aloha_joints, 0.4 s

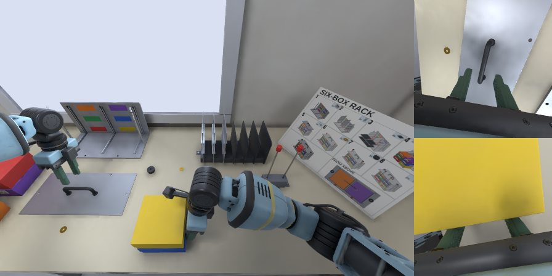R joints 61 11 -70 106 52 -95 -9, 339 49 44, -5 23 -97, 100 1 -6, 66. L joints 101 59 -99 75 94 -90 104, 474 471 100, -26 1 -97, 97 -2 -26, 40. Torso joints 469. Base. Head 0 44. Camera 154 0 592, 72 0 -69, 0 -100 0
[1.770, 1.032, -1.721, 1.312, 1.637, -1.565, 1.824, 0.37, 1.072, 0.194, -1.216, 1.855, 0.905, -1.659, -0.163, 0.60, 0.469, 0.000, 0.000, 0.000, -0.001, 0.768]

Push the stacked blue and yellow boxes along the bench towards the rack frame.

[1.770, 1.032, -1.721, 1.311, 1.637, -1.564, 1.823, 0.37, 1.077, 0.110, -1.229, 1.781, 0.878, -1.634, -0.151, 0.60, 0.469, 0.000, 0.000, 0.000, -0.003, 0.768]
